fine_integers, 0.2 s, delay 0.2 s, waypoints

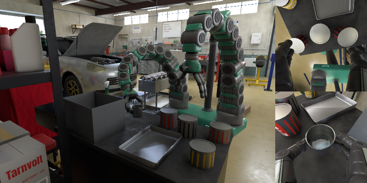R 659 -51 82, 21 80 -57, 97 -25 0, 49, tips 0 -34 145, 12 33 147, -12 32 146. L 559 214 221, 0 0 -100, 0 -100 0, 126, tips 0 75 145, 12 -74 147, -12 -74 147. Camera 1263 669 424, -63 -74 -24, -76 65 0
65905,-5118,8236,-18767,-14456,-9849,4884,0,-3363,14518,1151,3283,14686,-1152,3178,14641,55903,21379,22112,-31414,-1,11,12610,0,7516,14544,1152,-7410,14652,-1151,-7410,14652

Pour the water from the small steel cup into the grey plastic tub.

67959,-6404,17861,-18695,-14595,-9862,3390,0,-1803,14126,1151,1915,14444,-1151,2006,14427,55898,21380,22113,-31416,-1,6,12610,0,7516,14544,1151,-7410,14652,-1152,-7410,14652
